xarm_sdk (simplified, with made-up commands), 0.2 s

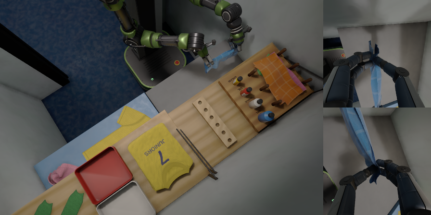R 456 95 197, 62 24 -75, 78 -33 54, 0, tips 0 -8 142, 12 6 145, -12 8 145. L 471 268 202, 24 12 -96, 96 -20 22, 1, tips 0 1 143, 12 -20 145, -12 -15 146. Base. Camera 700 -405 1376, -16 10 -98, 57 82 0
right.set_servo_cartesian([455.9, 95.3, 196.8, 144.5, -22.9, 82.7])
right.set_gripper_position(0)
right.move_thumb(0.0, -8.2, 141.9)
right.move_index(11.5, 5.5, 145.5)
right.move_middle(-11.5, 8.2, 144.5)
left.set_servo_cartesian([471.4, 267.8, 201.5, 167.3, -9.3, 80.3])
left.set_gripper_position(6)
left.move_thumb(0.0, 0.5, 143.1)
left.move_index(11.5, -20.0, 144.7)
left.move_middle(-11.5, -15.1, 145.5)
base.move(0.0, 0.0, 0.0)

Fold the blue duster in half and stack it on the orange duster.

right.set_servo_cartesian([455.9, 95.3, 224.0, 144.5, -22.8, 82.6])
right.move_thumb(0.0, 4.2, 136.0)
right.move_index(11.5, -7.7, 139.2)
right.move_middle(-11.5, -2.3, 139.9)
left.set_servo_cartesian([472.2, 268.0, 228.7, 167.3, -9.3, 80.3])
left.set_gripper_position(4)
left.move_thumb(0.0, -16.1, 133.1)
left.move_index(11.5, -10.1, 141.8)
left.move_middle(-11.5, -0.1, 139.6)
